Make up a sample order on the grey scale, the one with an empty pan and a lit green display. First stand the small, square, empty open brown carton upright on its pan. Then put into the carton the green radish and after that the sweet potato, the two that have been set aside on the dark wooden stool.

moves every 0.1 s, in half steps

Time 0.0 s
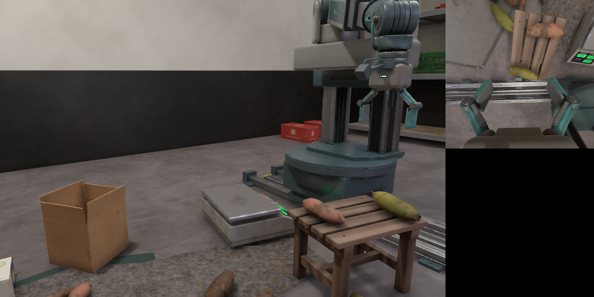C513 R593527430500600500445500584096e596465454

hold
B500497501
B500487505
B500474510
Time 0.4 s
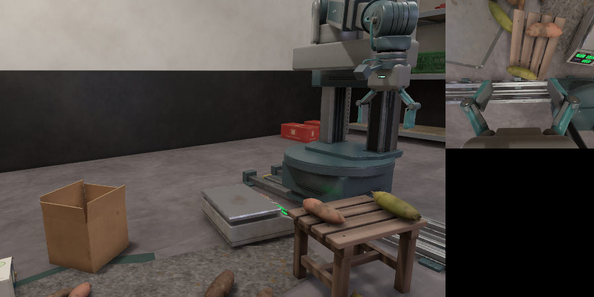C513 R592528432500600500445500583096e595465455

B500461515
B499451518
B498442521
B497436524
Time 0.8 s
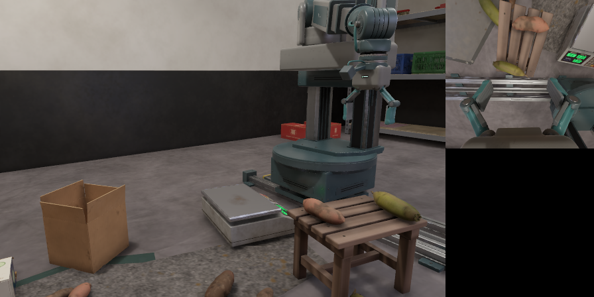C513 R589527446500600500441500581096e591465470

B496433525
B495433525
B494435524
B493441523
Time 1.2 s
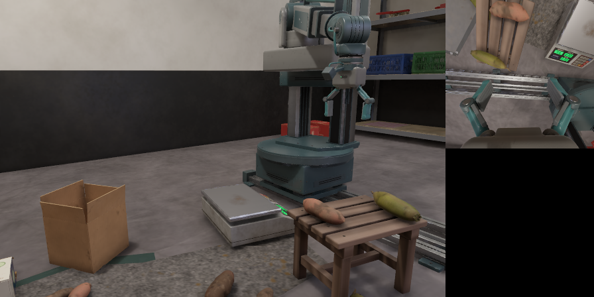C513 R584527471500600500435500576096e585465492

B493449520
B494459516
B495471511
B497484506
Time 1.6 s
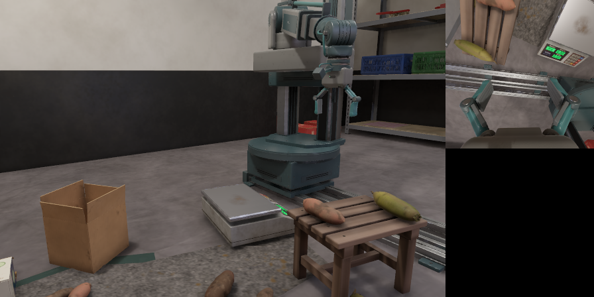C513 R582527484500600500432500573096e581465508

hold
hold
hold
hold
hold
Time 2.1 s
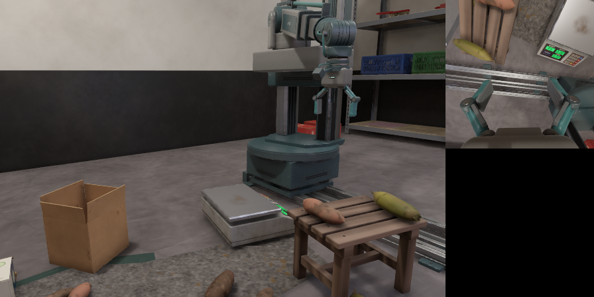C513 R582527484500600500432500573096e581465508

R474506498500498500460
R444514497500496500460
R408524496500492500460
R386530494500490500460
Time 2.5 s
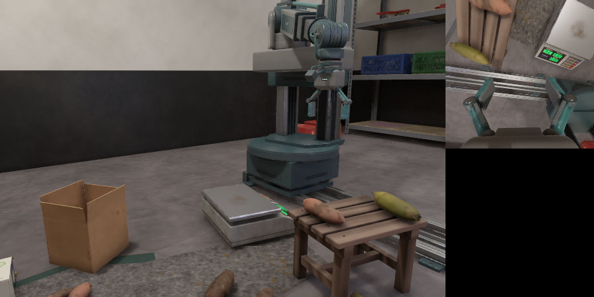C513 R575529484500600500430500572087e574466508

R374534492500490500460
R367536493500490500466
R365536493500490502500
R365534493500490502500
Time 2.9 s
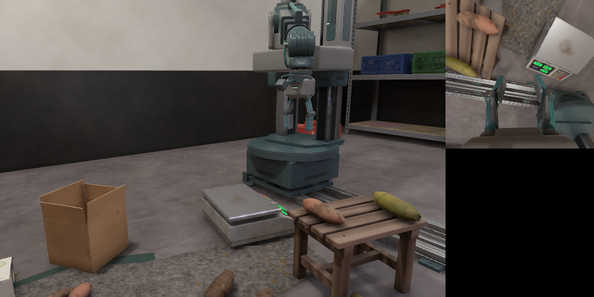C513 R553535483501600500426500567048e556471507

R365534493500488502500
R367536493500488502500
R367536493500490502500
R367536493500490502500
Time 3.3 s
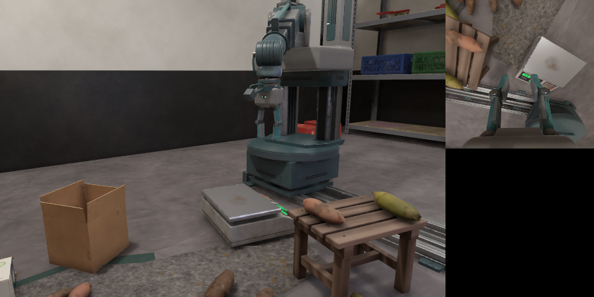C513 R531541482500600500422500562040e538477505

R365534493500490500500
R365534493500490500500
R365534493500490500500
R367536493500488502500
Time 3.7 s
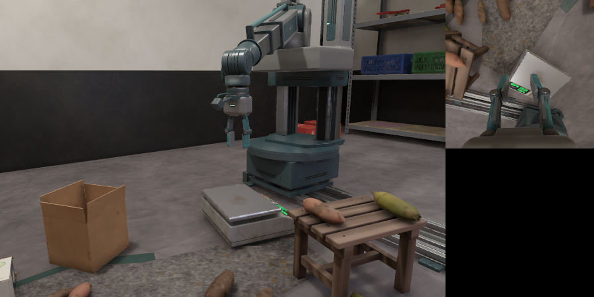C513 R508547481501600500418501558040e518482502

R367536493500488502500
R368536491500488502500
R366534491500490502500
R366534491502490502500
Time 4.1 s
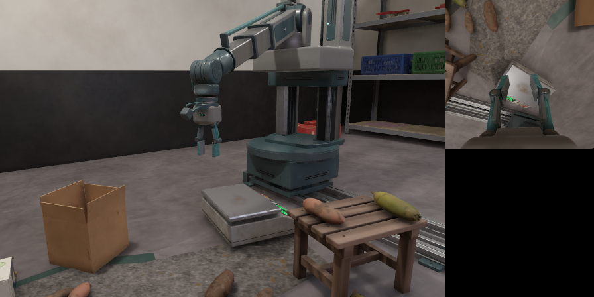C513 R486553479500600500414501552040e498488500

R365534493502490502500
R367536493500490500500
R367536493500490500500
R365536493500490500500
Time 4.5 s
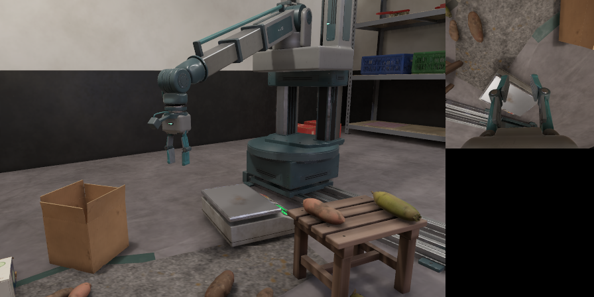C513 R464559478501600500412501547040e478494497

R365534493500488502500
R365534493500488502500
R367534493500488502500
R367536493500490500500
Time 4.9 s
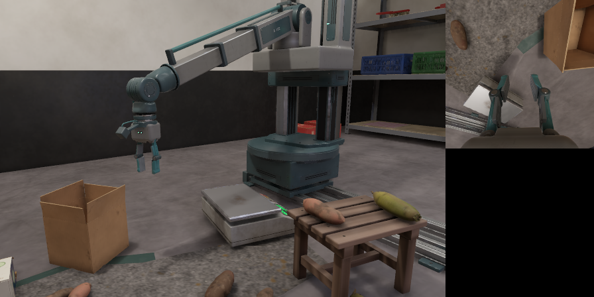C513 R441564477500600500409500541040e457499495

R367536493500490500500
R369534494500490500500
R384530494500490502500
R404524493500492502500
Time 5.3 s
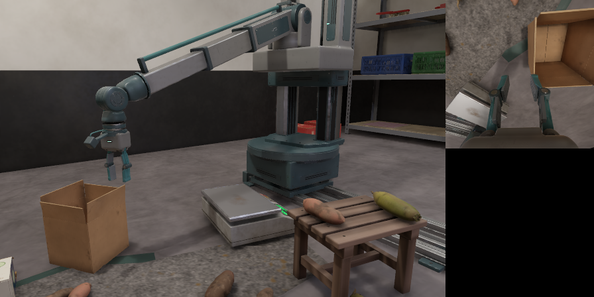C513 R420570476501600500406501535040e436505492

R440516497
R470508497
hold
hold
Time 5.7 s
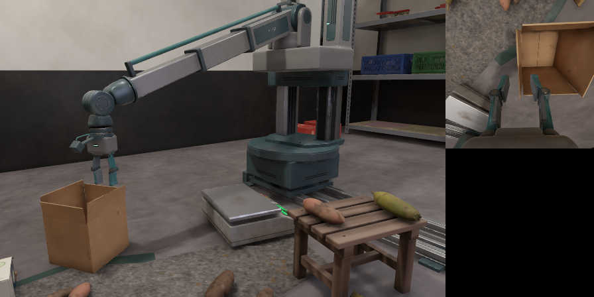C513 R412572476500600500406500533040e429507492

hold
R500528500
R500558500
R498598500
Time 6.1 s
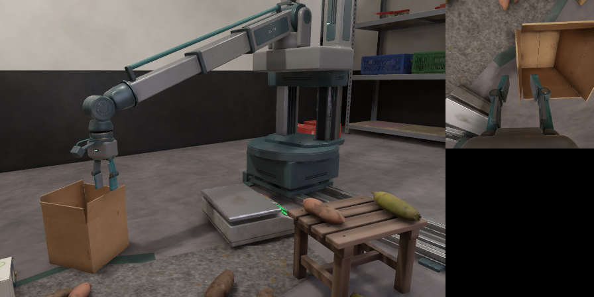C513 R412578476500600500406500533040e429510491

R498620502
R496616501
R498600502
R498568500
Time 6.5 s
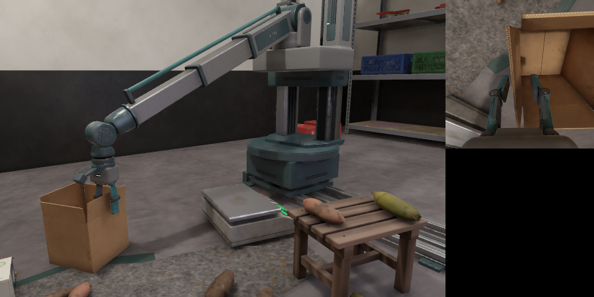C513 R411596476500600500406500533040e428527491

R500546500
R500524500
hold
R500502500
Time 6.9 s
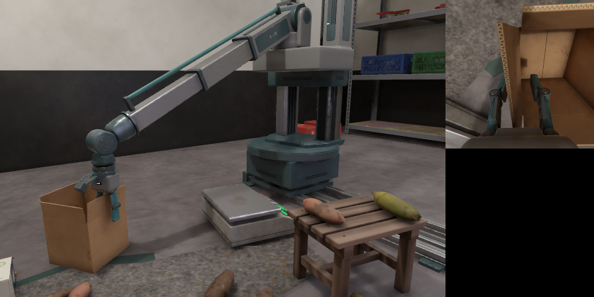C513 R411601476500600500406500533040e428533491

R500500500500500500460
hold
hold
hold
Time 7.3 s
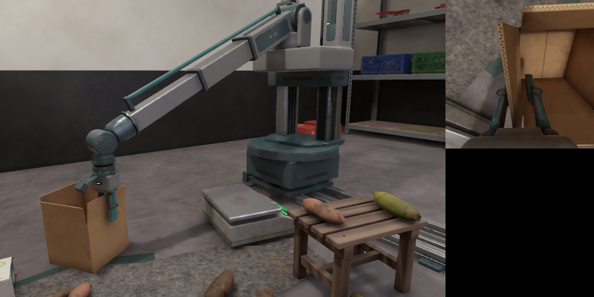C513 R411601476500600500406500533021e428533491

hold
hold
hold
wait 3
R502472502
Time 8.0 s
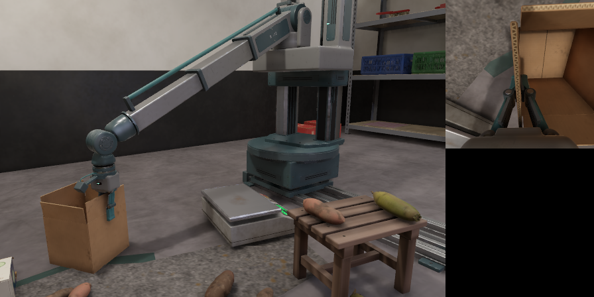C513 R411601476500600500406500533003e428533491

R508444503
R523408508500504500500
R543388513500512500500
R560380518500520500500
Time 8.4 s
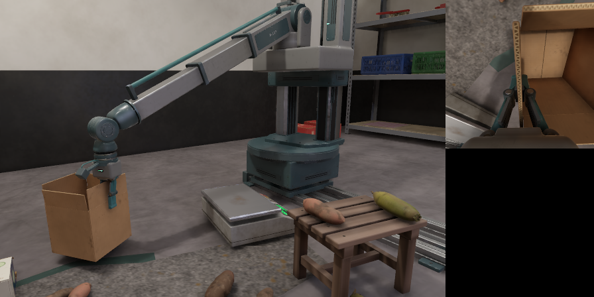C513 R414589477500600500406500535003e431522492

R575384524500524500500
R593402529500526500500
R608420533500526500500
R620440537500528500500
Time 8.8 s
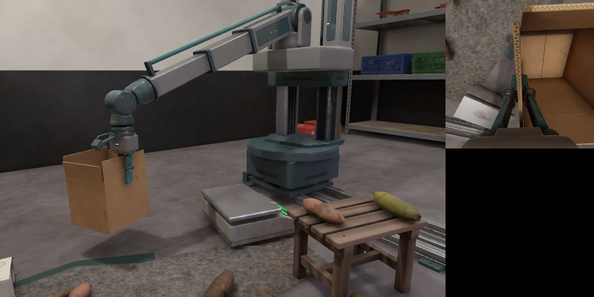C513 R429571481500600500413500549003e445505498

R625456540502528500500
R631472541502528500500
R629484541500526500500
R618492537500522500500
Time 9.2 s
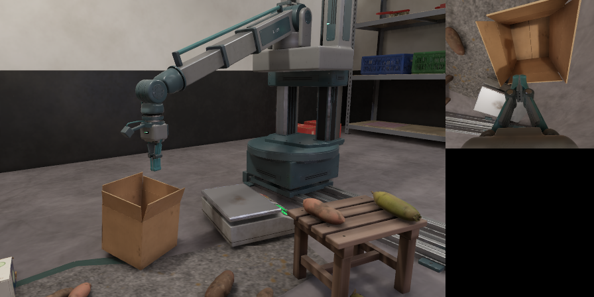C513 R450565488499600500422499562000e466499505

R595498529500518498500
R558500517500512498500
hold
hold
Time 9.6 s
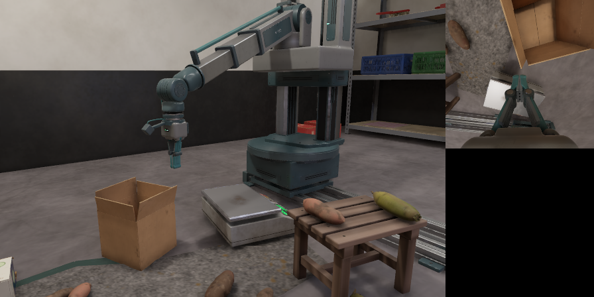C513 R462565491500600500427500568000e477498509

hold
R485510479500490500540
R470520461500482500500
R456530443500474500500
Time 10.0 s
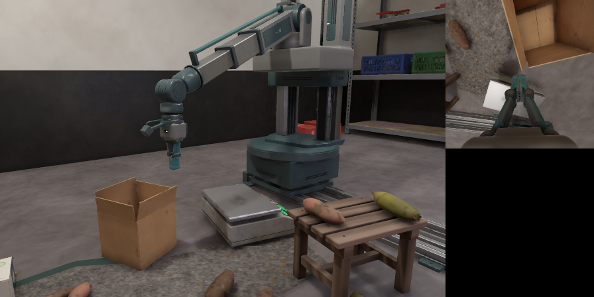C513 R461566489500600500424500565000e476500507

R453532438500472500500
R453532438500472500500
R455530440500474500500
R468520459500480500500
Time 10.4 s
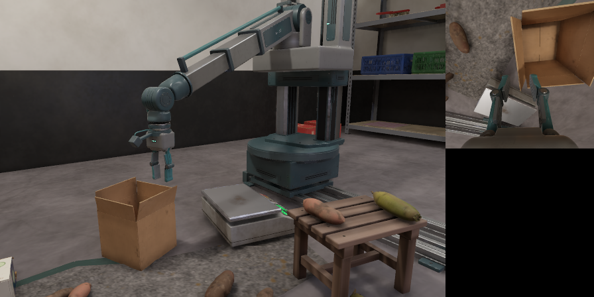C513 R453571479500600500415500553040e468505496

R483510477
R495502493
hold
hold
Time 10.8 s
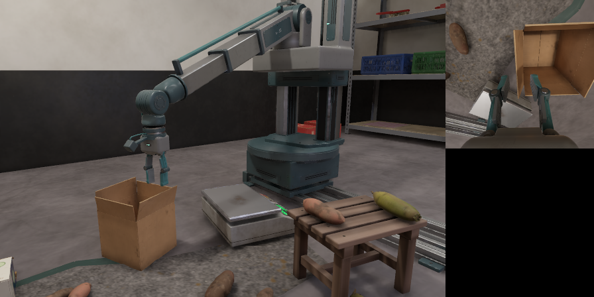C513 R450572476500600500412500548040e465506493

hold
R500528502
R498558502
R495598503
R493618503
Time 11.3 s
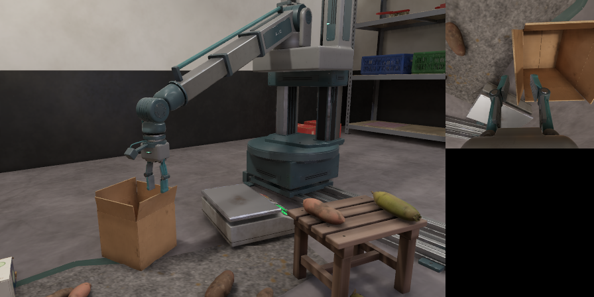C513 R450580476500600500413500548040e465513493

R493616505
R493598503
R495568503
R498546502
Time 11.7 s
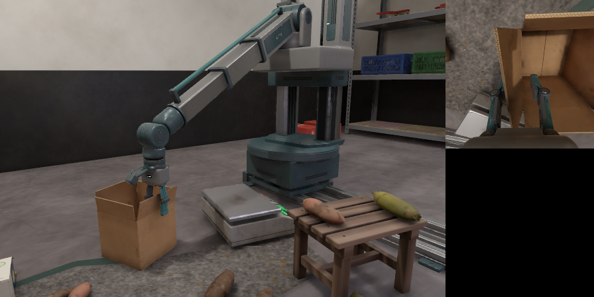C513 R449598477500600500413500548040e463529493

R498524502
hold
hold
R500500500500500500460
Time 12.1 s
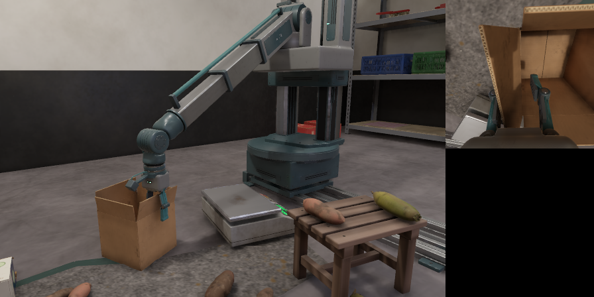C513 R449601477500600500413500548040e463532493

hold
hold
hold
hold
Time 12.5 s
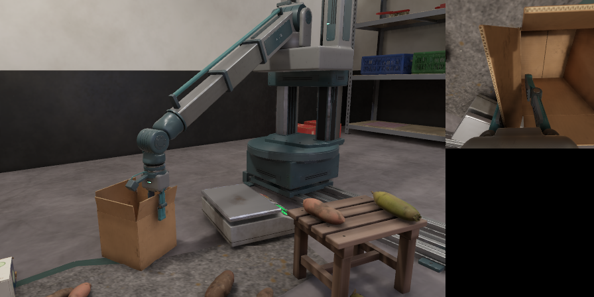C513 R449601477500600500413500548020e463532493

hold
hold
hold
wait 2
R500472500
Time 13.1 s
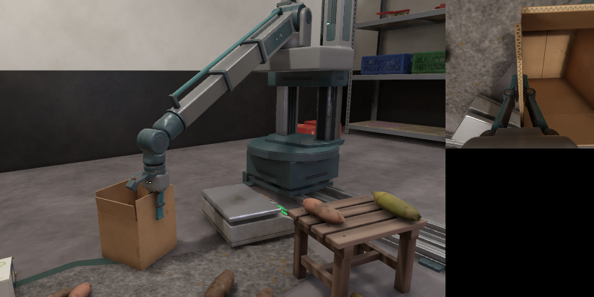C513 R449601477500600500413500549003e463532493

R502444500500502500500
R508410503500506500500
R513392506500512500500
R521382509500516500500
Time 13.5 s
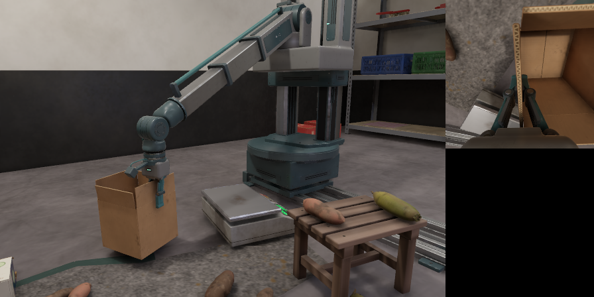C513 R450589477500600500414500551003e464521494

R528382513500518500500
R543390521500518500500
R558404527500518500500
R570432531500516502500
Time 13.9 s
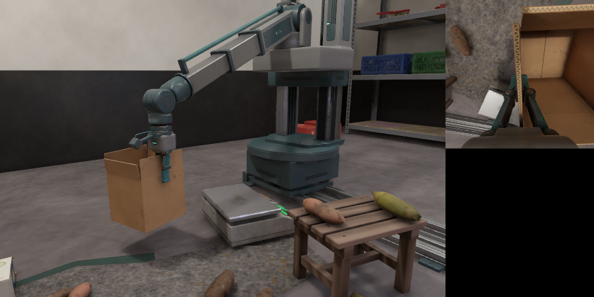C513 R456570480500600500420501560003e471504498

R570458531500514500500
R551482524502510500500
hold
hold
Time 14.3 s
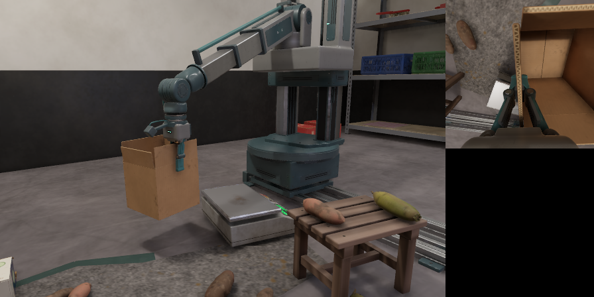C513 R465565484500600500424500565003e480499503

R500500500500500500500
hold
hold
R525498510500506502500
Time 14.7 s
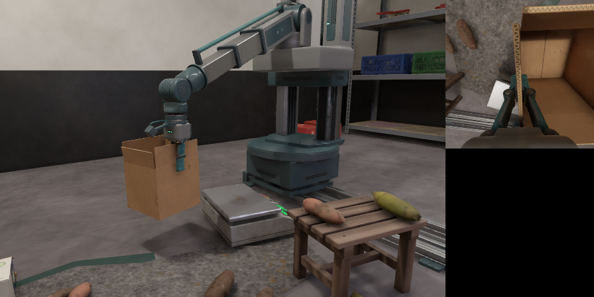C513 R466565484500600500424500565003e480499503

R551498522500512502500
R583498537500520500500
R598498546500524500500
R606498549500528500500
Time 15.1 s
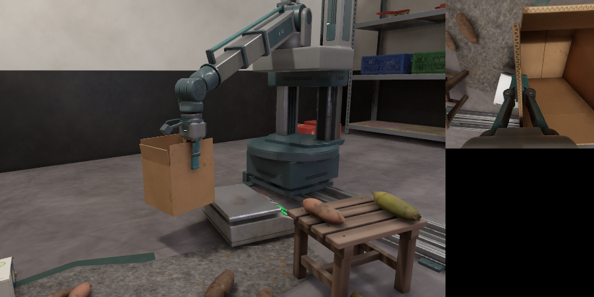C513 R479565490500600500432500573003e490498508

R610498550502528500500
R609500552502528500500
R612500550500528500500
R610498550500528500500
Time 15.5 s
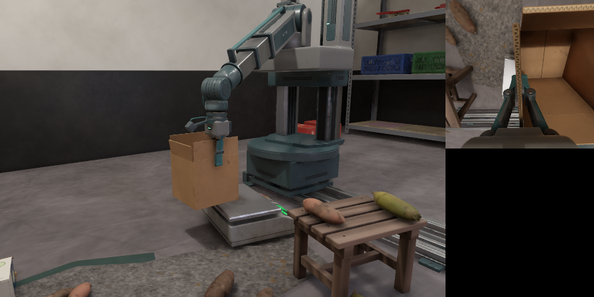C513 R497565498499600500445500584003e507497517

R610498550500528498500
R604498549500526498500
R594502545500524500500
R577512536500516500500
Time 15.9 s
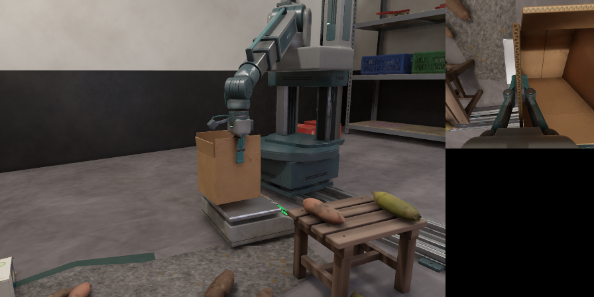C513 R514565506500600500458500591003e523496525

R557522525
R534530515
R517532509
R506526503
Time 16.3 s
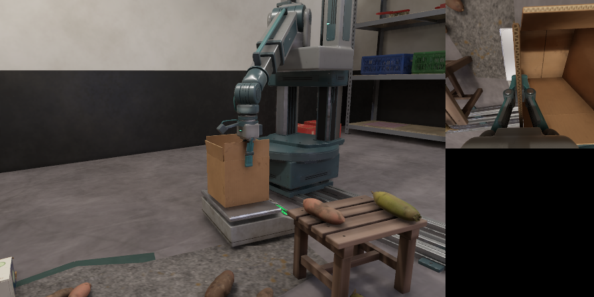C513 R520570509500600499460500592003e529499529

R502520500
R500512500
hold
hold
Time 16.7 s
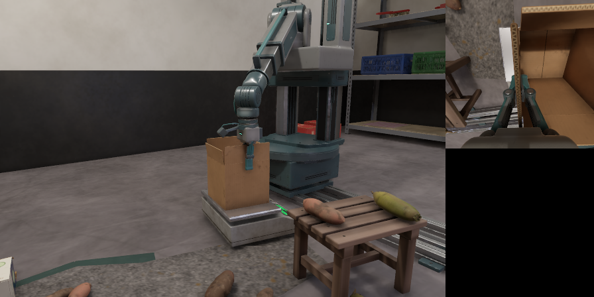C513 R520572509500600500460500592003e529502528

R500500500
hold
hold
R500500500500500500528
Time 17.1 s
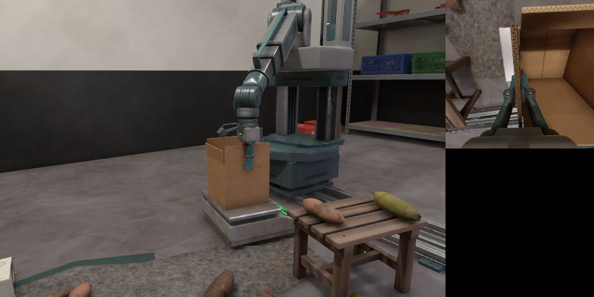C513 R520572509500600500460500592003e529502528

hold
hold
hold
hold
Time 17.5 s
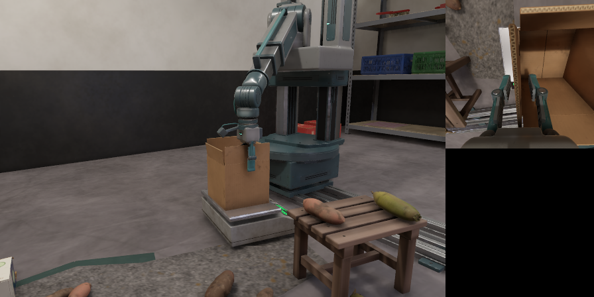C513 R520572509500600500460500592034e529502528

hold
R500498500
R500496500
R500478500
R500452500
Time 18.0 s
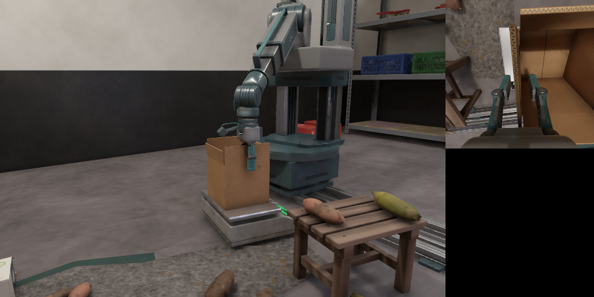C513 R520571509500600500460500592034e529501528

R500422500
R500400500
R500392500
R500398500
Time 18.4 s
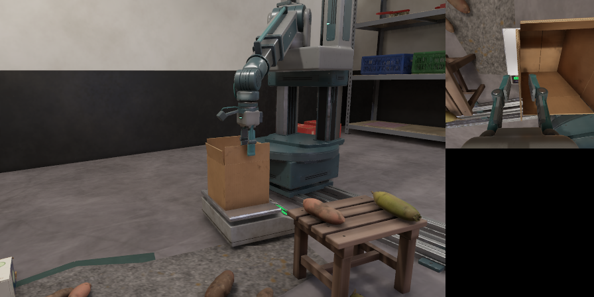C513 R520556509500600500460500592034e530488529

R500420500
R500454500
hold
hold
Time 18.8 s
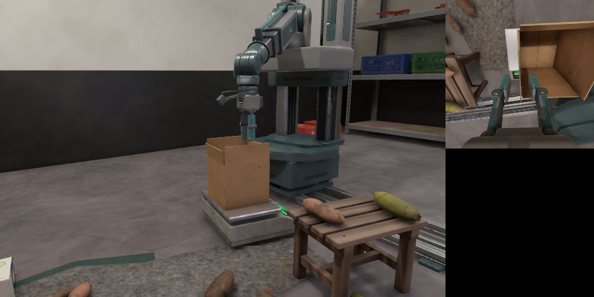C513 R520546509500600500460500592034e530480530

hold
R523502485500490500540
R547506469500480500500
R579512448500466498500
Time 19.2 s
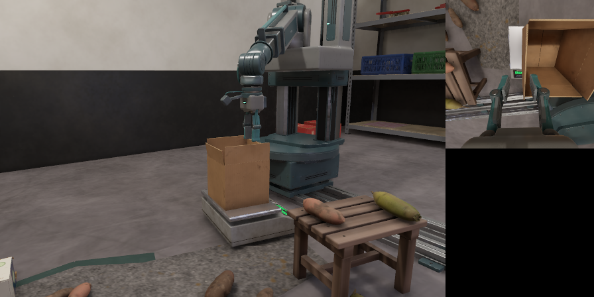C513 R523546507500600500456500590038e532480528

R600514433500458498500
R613516425500452498500
R618516421500450498500
R618516421500448498500
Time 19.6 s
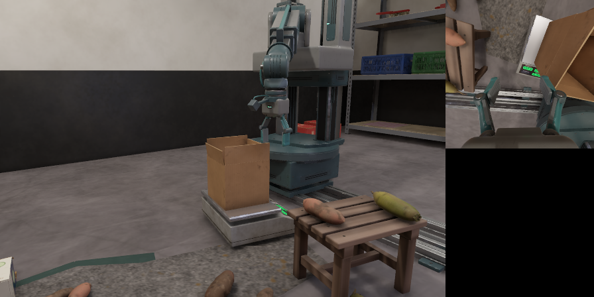C513 R540549495500600501435500576074e546482518

R618516421500448498500
R618516421500450498500
R619518424500450498500
R617518423500450498500
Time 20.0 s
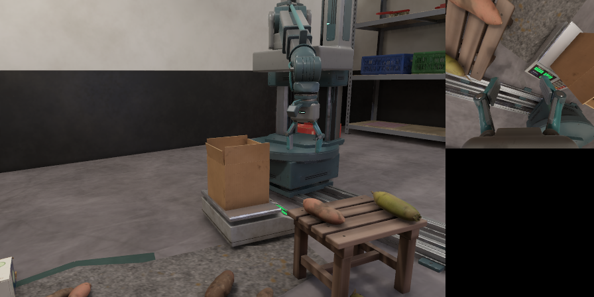C513 R563552481500600501414500550074e562485505

R617518423502450498500
R618516421502450498500
R618516421502450498500
R618516421500450498500
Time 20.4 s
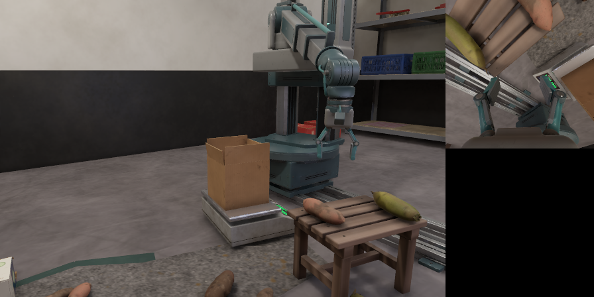C513 R582555467500600503403499523074e579489491

R618516421500450498500
R618516421500450498500
R615516423500450500500
R602514433500456500500
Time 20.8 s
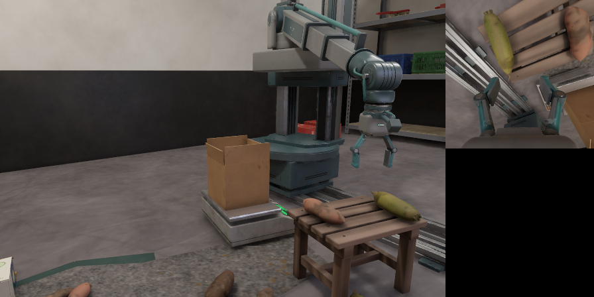C513 R599557456500600503400500498074e596492477

R583512446500464500500
R552508466500476498500
hold
hold
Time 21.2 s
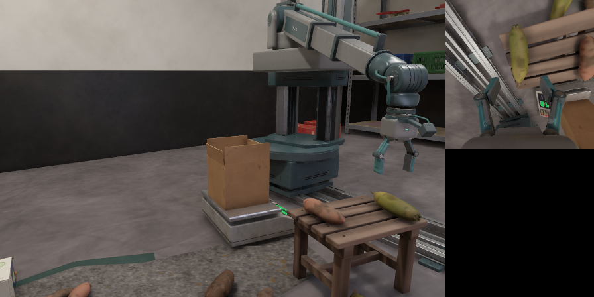C513 R610559449499600504402500481074e606493470

hold
R500500500
hold
R500514498500500500496
R501540496500502500500
R503570494
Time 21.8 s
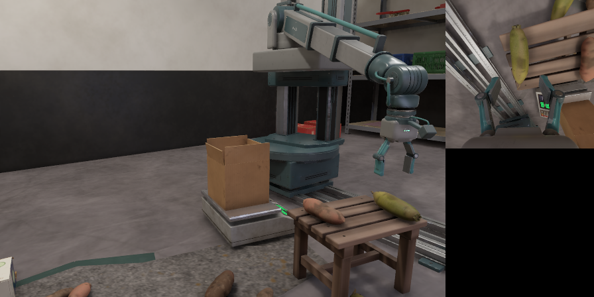C513 R610561448500600503402500481070e606495469

R504592490
R504596488500502500500
R502590488
R502572490
